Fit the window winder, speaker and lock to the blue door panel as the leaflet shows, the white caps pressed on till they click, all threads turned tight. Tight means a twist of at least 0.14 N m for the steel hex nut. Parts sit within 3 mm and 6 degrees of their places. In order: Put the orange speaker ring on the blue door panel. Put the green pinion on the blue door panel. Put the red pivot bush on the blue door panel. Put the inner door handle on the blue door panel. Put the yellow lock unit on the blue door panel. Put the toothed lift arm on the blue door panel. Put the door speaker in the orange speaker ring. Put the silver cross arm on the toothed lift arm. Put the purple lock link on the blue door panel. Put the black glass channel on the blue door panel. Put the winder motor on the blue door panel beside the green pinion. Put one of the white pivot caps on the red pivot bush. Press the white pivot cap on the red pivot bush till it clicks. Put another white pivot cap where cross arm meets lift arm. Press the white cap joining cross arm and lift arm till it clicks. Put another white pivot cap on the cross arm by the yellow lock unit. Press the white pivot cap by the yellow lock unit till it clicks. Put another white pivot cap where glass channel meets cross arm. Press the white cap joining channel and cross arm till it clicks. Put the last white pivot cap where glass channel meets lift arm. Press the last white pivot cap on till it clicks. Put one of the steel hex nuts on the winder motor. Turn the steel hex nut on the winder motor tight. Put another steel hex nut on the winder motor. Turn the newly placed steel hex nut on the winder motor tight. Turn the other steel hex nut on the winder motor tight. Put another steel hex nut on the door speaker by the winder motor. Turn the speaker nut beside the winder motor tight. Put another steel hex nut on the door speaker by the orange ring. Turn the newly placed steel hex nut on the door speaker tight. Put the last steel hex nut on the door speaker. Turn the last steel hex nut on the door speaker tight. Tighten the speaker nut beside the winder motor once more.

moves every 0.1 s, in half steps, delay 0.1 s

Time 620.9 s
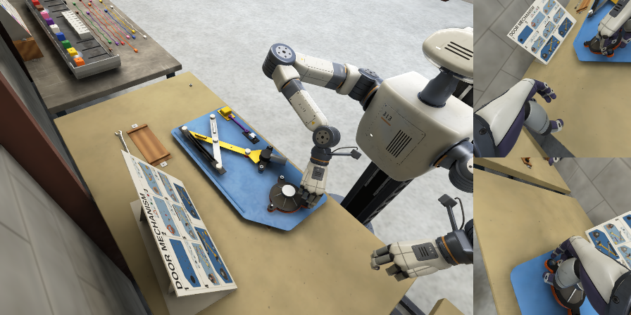C550 R578690368500600500475500403019t515526625i515576627m506543574r490540566l478539559e547619463 L610663304500600500600500502047t515484624i524422625m506422625r490459566l479461560e710638281

R482502518i501490499
R485502521i501488498
R491500519i501487498
R502500512i501487498
R507500504i501492498
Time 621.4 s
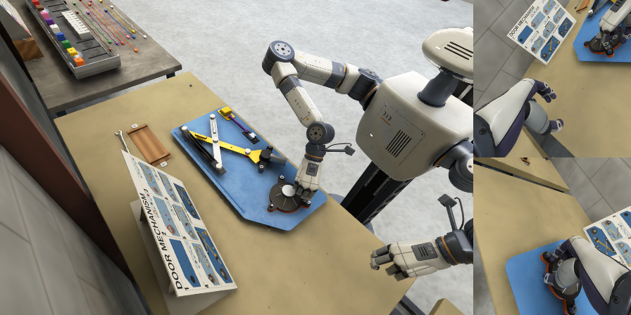C550 R575690372500600500474500403012t515526625i516563625m506543574r490540566l478539559e547620468 L610663305500600500600500502047t515484624i524422625m506422625r490459566l479461560e710638281

R513500494i500501500
R517500488i500505501
R518500484i499505501e500494473
R521500481i499507502e500494471
R516502478i499509502e500498471
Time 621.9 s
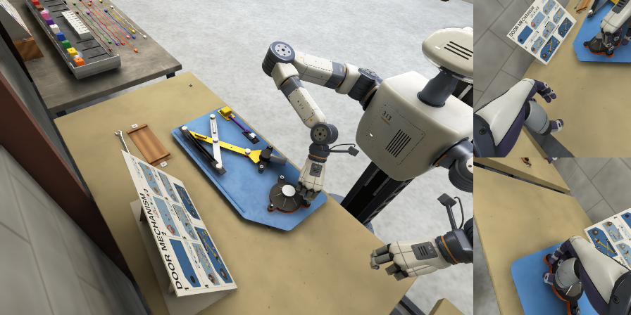C550 R579690370500600500474500403010t515526625i516559624m506543574r490540566l478539559e547619464 L610663305500600500600500502047t515484624i524422625m506422625r490459566l479461560e710638281

R509502481i499512502e500500479
R498502486i498514503
R490500495i498512502
R485500505
R485500511i500498499
